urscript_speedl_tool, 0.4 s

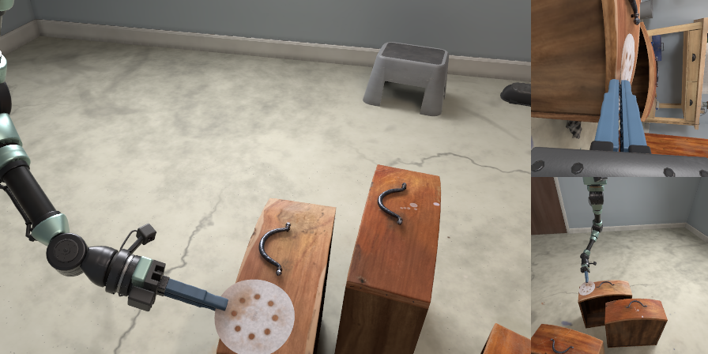R -68 595 476, 94 30 -14, 25 -92 -30, 2. Camera 995, 1 59 81, 100 -1 0

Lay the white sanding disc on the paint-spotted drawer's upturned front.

speedl(in_tool([0.024, 0.086, 0.002, 0.17, -0.07, -0.15]), a=5)
rq_move(254)
